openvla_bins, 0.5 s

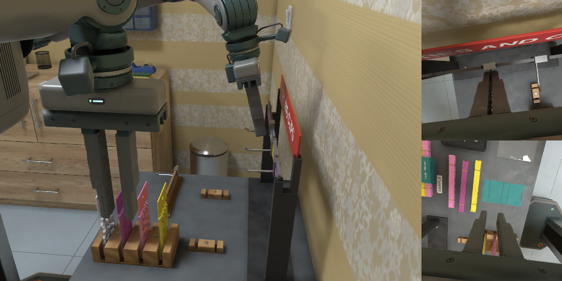R -119 85 457, -1 90 43, -99 -5 9, 20. L 112 -25 792, 24 89 39, -11 42 -90, 3. Base. Camera 540, 1 -91 -42

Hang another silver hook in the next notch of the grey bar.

128 128 128 128 128 128 40 127 130 129 128 128 128 0 128 128 128
